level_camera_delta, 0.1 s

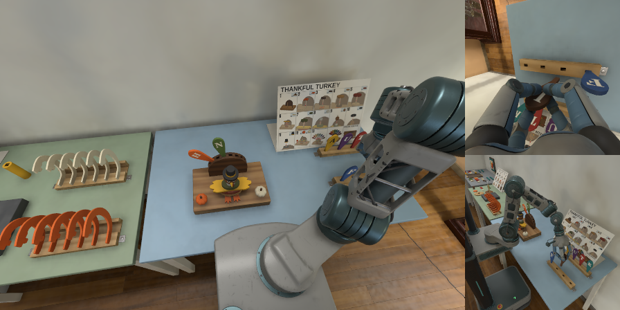R 543 597 419, 38 92 7, -75 27 60, 12, tips 0 -15 156, 15 0 157, 0 16 156, -15 0 157. Base. Head -7 54. Camera 742, 0 81 59, 100 0 0

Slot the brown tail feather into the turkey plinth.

R450486511497500515488t500508496i486500492m500488494r515500493 B500500500
